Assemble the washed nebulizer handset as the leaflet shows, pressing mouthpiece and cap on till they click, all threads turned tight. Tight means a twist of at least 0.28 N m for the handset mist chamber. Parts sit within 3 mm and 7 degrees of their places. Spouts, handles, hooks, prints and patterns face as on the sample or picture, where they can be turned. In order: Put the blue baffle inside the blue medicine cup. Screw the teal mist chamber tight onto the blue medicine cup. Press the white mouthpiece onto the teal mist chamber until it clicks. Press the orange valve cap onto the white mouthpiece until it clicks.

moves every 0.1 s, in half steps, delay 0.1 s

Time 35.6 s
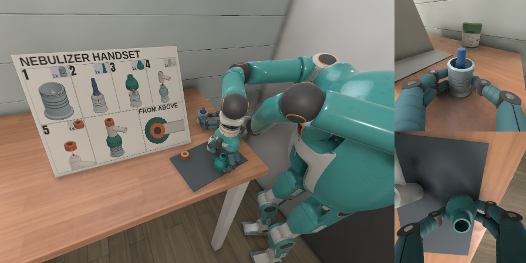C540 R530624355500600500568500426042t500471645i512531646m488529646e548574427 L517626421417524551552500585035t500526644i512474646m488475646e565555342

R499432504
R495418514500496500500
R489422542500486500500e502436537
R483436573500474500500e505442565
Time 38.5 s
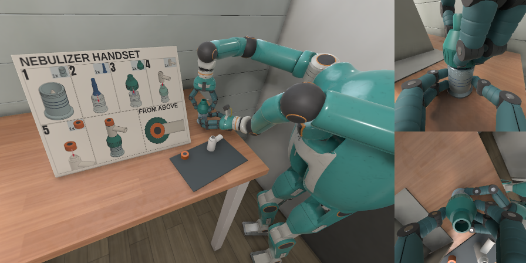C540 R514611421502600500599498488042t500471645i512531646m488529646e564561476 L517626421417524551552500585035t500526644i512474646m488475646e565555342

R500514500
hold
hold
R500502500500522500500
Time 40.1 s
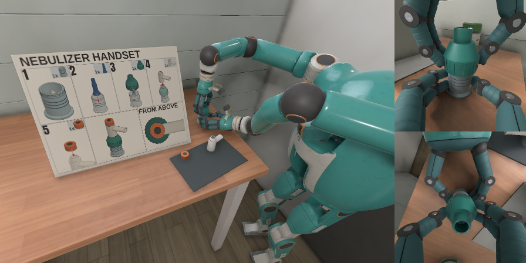C540 R515614422499600499439499421042t500471644i512530646m488528646e565561478 L517626421417524551552500585035t500526644i512474646m488474646e565555342

R503506495501612502500
R503506495500612500500
R502506493500612500500
R500506494501612502500
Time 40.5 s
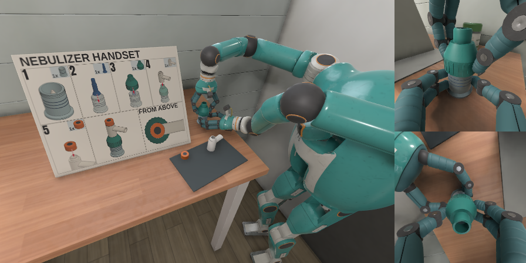C540 R515614422499600501400499492042t500471644i512530646m488529646e565561478 L517626420417524551552500585035t500526644i512474646m488474646e565555342

R500506494501612502500e499496496
R498506494499612502500
R498506494499612502500 Lt500469487
R497506495501612502500
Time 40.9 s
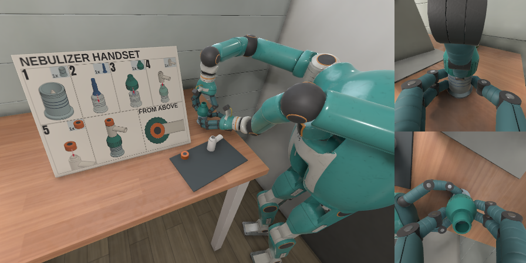C540 R515614421499600501427498568042t500471644i512531646m488529646e565560477 L517625420417524551552500585035t500526644i512474646m488474646e565555342

R497506497500612500500e494496493
R495504497501612502500
R495504497501610502500
R496504499501590502500
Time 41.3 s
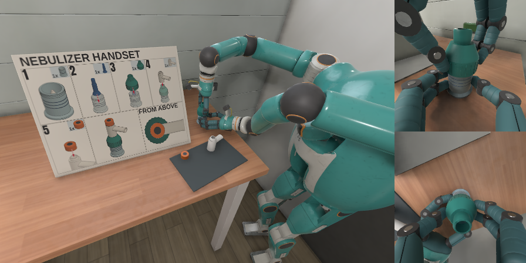C540 R515614421500600501501499600042t500471644i512531646m488529646e564559476 L517625420417524551552500585035t500526644i512474646m488474646e565555342

R498506501500564500500t500532487m500472490
R498506501500536500500
hold
hold
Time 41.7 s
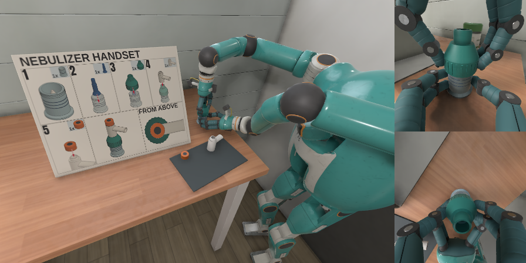C540 R515614421501600501540499592042t500471644i512531646m488529646e564560476 L517625420417524551552500585035t500526644i512474646m488474646e565555342

Rt500525492i500478494m500479493
Rt500509498i500492499m500492499
Rt500499500i500501500m500501500
Rt500498500i500502500m500502500
Rt500497500i500503500m500502500
Rt500496500i500503500m500503500
Rt500493501i500505500m500506500
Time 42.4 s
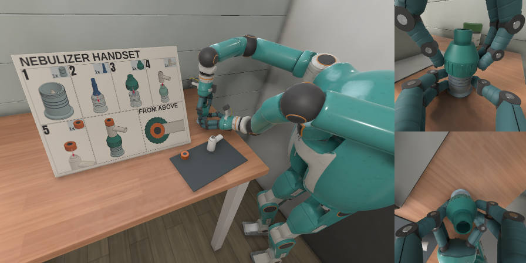C540 R515615421501600501540499592048t500469644i512534646m488532647e564560476 L517626421417524551552500585035t500526644i512474646m488474646e565555342

Rm500507500
R500500500i500502500
Rm500502500
R500500500500496500500m500499500
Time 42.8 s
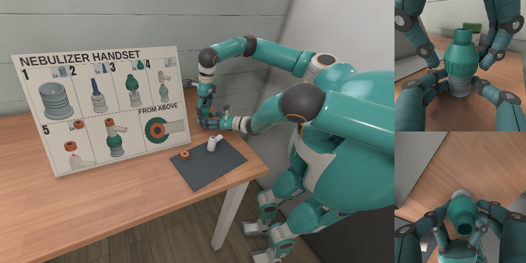C540 R514615421501600501540499592059t500462645i512538646m488538647e564560476 L517625421417524551553500585035t500526644i512474646m488474646e565555342

R500498500500476500500
R502496499500450500500
R502498499499420498500e502496499
R502500501499398498500
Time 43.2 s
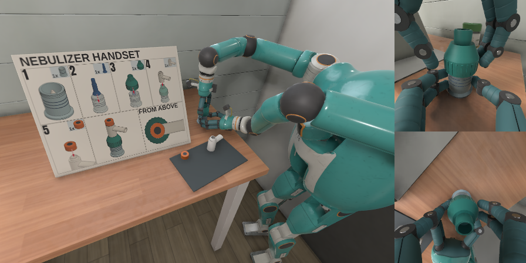C540 R515614421500600501522499597059t500462645i512538646m488538647e564560476 L517625421417524551553500585035t500526644i512474646m488474646e565555342

R502500501499388498500
R502502501499386498500
R502500499499386498500
R501500502500386500500e503498505
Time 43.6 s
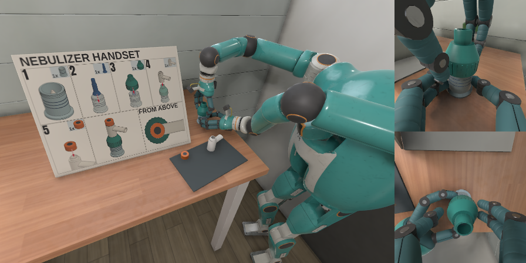C540 R515614421500600501454499589059t500462645i512538646m488538647e564560477 L517626421417524551552500585035t500526644i512474646m488474646e566555342

R501500502500386500500
R501500502499388498500
R499500502499386498500
R499500502499386498500
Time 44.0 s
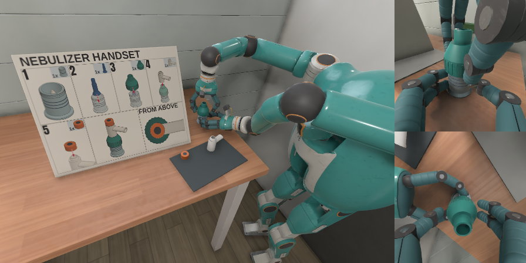C540 R515614421498600501403498524059t500462645i512538646m488538647e565561477 L517625421417524551552500585035t500526644i512474646m488474646e565555342

R499500502499386498500e501498502
R499502502499386498500
R499500502499386498500
R498500501499388498500
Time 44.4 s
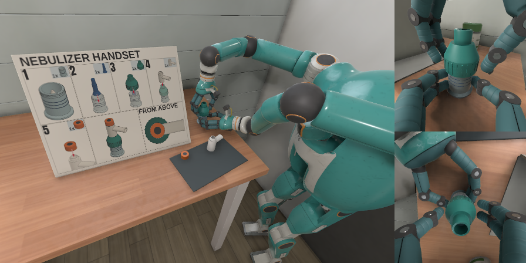C540 R515614422499600499425499434059t500462645i512538646m488538647e565561478 L517626421417524551552500585035t500526644i512474646m488474646e565555342

R498500499499388498500
R498500501500386500500e499500498
R498500499500386500500 Li500528489
R498500499499386498500
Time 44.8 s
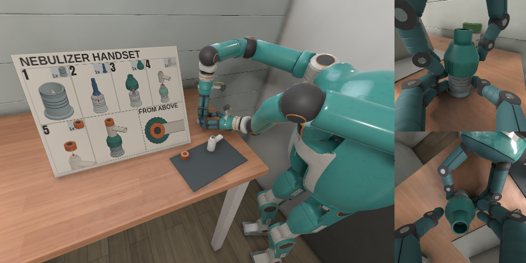C540 R514614422500600499500499400059t500462645i512538646m488538647e565562478 L517625421417524551552500585035t500526644i512474646m488474646e565555342

R498502499499386498500
R498500499499386498500e497498497
R499500498499386498500
R499500498500386500500
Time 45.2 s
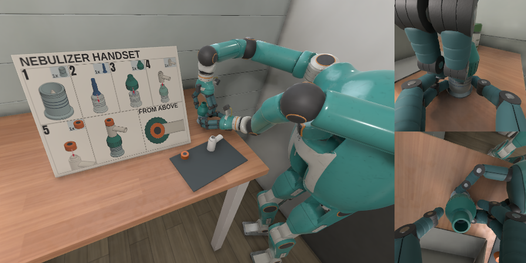C540 R514614422501600499576499435059t500462645i512538646m488538647e564562477 L517626421417524551552500585035t500526645i512474646m488475646e565555342

R499500498500386500500
R501500498499390498500
R501500498499410498500
R499500498500434500500
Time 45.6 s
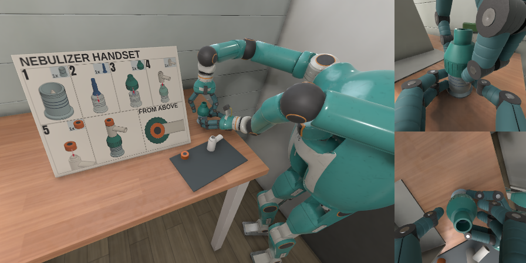C540 R514614421501600500599499513059t500462645i512538646m488538647e564563476 L517626421417524551552500585035t500526645i512474646m488475646e565555342

R499500498500464500500
R500502500500488500500
hold
hold
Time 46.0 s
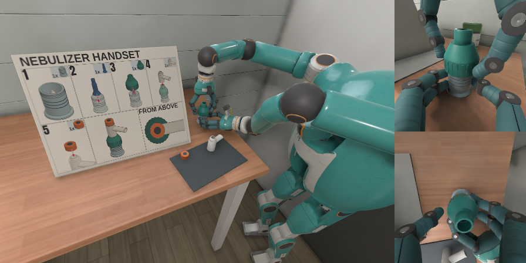C540 R514614421501600500590499544059t500462645i512538646m488538647e563564476 L517626421417524551552500585035t500526645i512474646m488475646e565555342

Rt500504500i500496500m500496500
Rt500505500i500495500m500495500
Rt500505500i500495500m500495500
Rt500505500i500495500m500495500
Rt500505500i500501500m500495500
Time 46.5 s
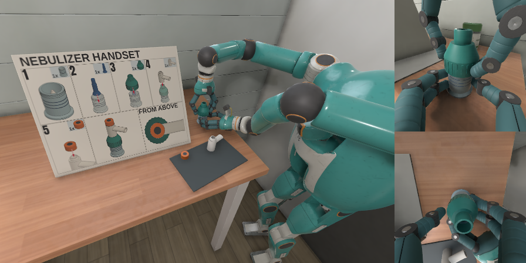C540 R514614421501600500590499543053t500465645i512535647m488534647e563564476 L517626421417524551552500585035t500526645i512474646m488475646e565555342

Rt500505500i500501500m500499500
Rt500502500
Rt500512497i500489498m500490498
Rt500524491i500479495m500479494
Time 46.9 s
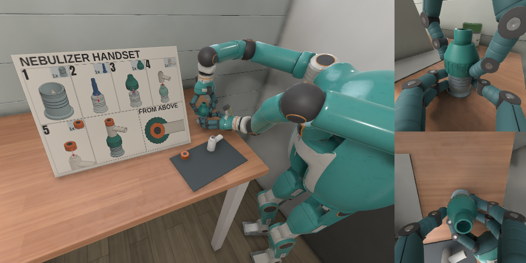C540 R514614421501600500590499543046t500471646i512534646m488533647e563564476 L517626421417524551552500585035t500526645i512474646m488475646e565555342

Rt500533486i500471492m500471491
R500498500500504500500t500532486i500473492e500492500
R500498500500522500500t500532486i500472492m500472491e500492500
R500500500500548500500
R500502500500578500500
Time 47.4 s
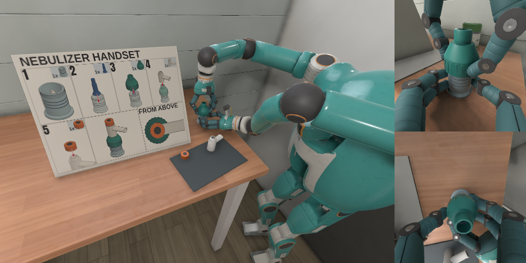C540 R514614421501600501592499540042t500472645i512532646m488530646e563563476 L517625421417524551552500585035t500526645i512474646m488475646e565555342

R501502502501598502500
R501502502501608502500e503496505
R501504502501612502500
R501504502500612500500
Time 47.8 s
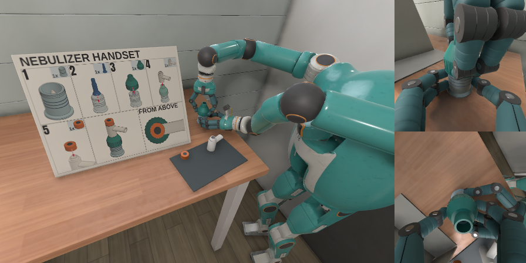C540 R514615421501600499595499470042t500472645i512532646m488530646e564563477 L517625421417524551553500585035t500526645i512474646m488475646e565555342

R502502501500612500500
R504504501501610502500e505494505
R504504501501610502500
R504504499500612500500
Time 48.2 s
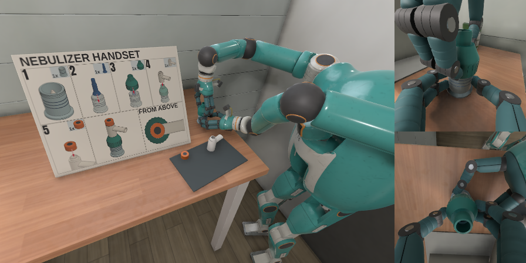C540 R514615422500600499550499414042t500472645i512532646m488530646e565562477 L517625421417524551552500585035t500526644i512474646m488475646e565555342

R504504499500612500500
R503504497501612502500
R503504497501610502500e501494502
R503504497500610500500
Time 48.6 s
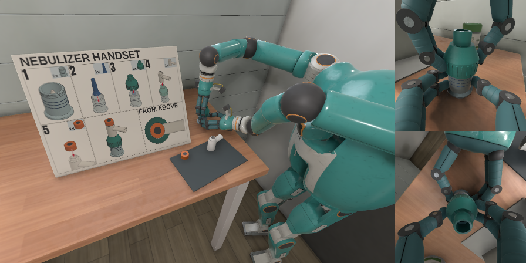C540 R515615422499600499470499405042t500472645i512532646m488530646e565562478 L517625421417524551552500585035t500526644i512474646m488475646e565555342

R503504495500612500500
R503502495501612502500
R501504496501612502500
R500504494501612502500e497494495
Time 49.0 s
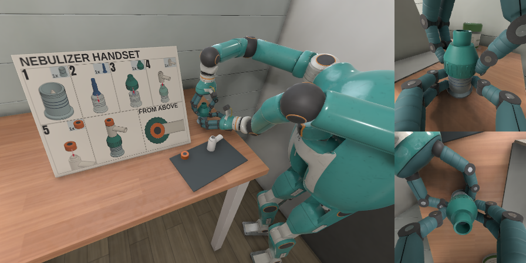C540 R515615422499600500405499468042t500472645i512531646m488530646e565561478 L517625420417524551552499585035t500526644i512474646m488475646e565555342

R500502494501608502500
R499502496500594500500
R499502496500578500500
R499502496500560500500
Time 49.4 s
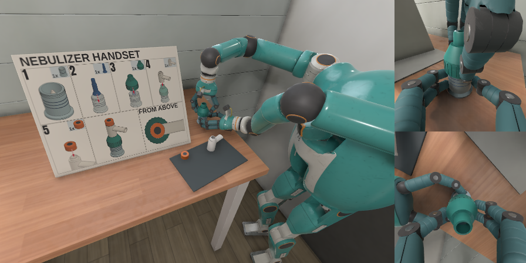C540 R515615421499600501407498538042t500472645i512531646m488530646e565561477 L517625420417524551552499585035t500526644i512474646m488475646e565555342

R497502497500544500500
R498502499500524500500
hold
hold
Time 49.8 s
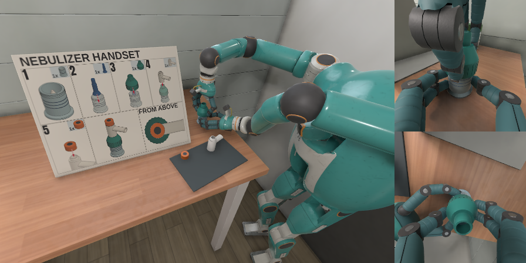C540 R515615421500600501431499572042t500472645i512531646m488530646e564561477 L517625420418524551553500585035t500526644i512474646m488474646e565555342

R499502498501516502500
R499502498501534502500
R498502499500544500500
R498502499500550500500e499494496
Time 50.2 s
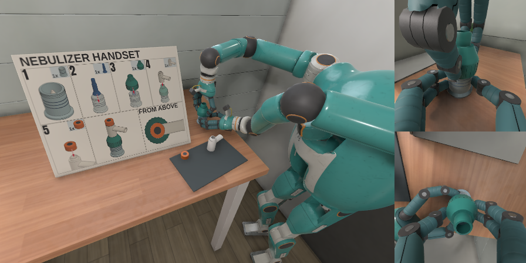C540 R515615421499600502437498578042t500472645i512531646m488530646e564561477 L517625420418524551553500585035t500526644i512474646m488474646e565555342

R498502499500544500500 Lt500471488i500530488m500528489
R498502501500534500500 Lt500473489i500532486m500530487
R498504501500520500500
Lt500475491m500532487
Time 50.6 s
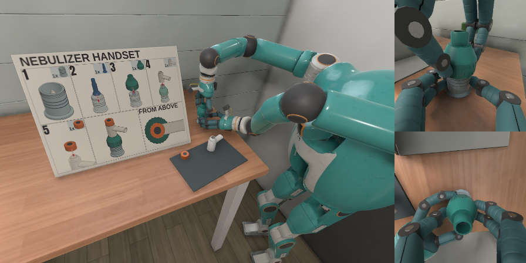C540 R515615421500600502465498594042t500472645i512531646m488530646e564560476 L517625421419524553554500584035t500523643i512471648m488471648e565555342

hold
hold
Rt500517495i500487497m500486497
R499502502500508500500t500499500i500499500m500499500
Rt500498500i500501500m500501500
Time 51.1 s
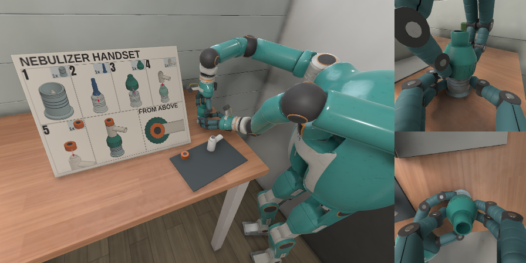C540 R515615421500600502466498594042t500472645i512531646m488530646e564560476 L517625421419524553555500584035t500523643i512471648m488471648e565555342

Rt500498500i500503500m500502500
Rt500497500i500504500m500502500
R502502499t500491500i500509500m500506500 Lt500469487i500528489m500526490
Rm500506500
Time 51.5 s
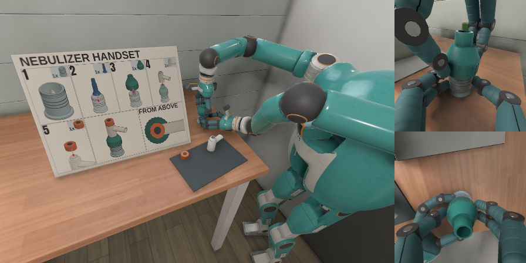C540 R515615421500600502469498595048t500469645i512533646m488534647e564560476 L517625421418524552554500584035t500527645i512475646m488475646e565555342

Ri500504500
Rm500501500
hold
hold
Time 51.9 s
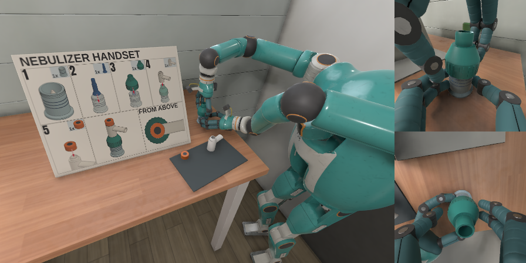C540 R515615421500600502470498595062t500460645i512540646m488539647e564560476 L517625421417524551552500585035t500527645i512475646m488476646e565555342

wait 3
R500488500
R500470500
R498454501
R498444501 Lt500468486i500526490m500524491
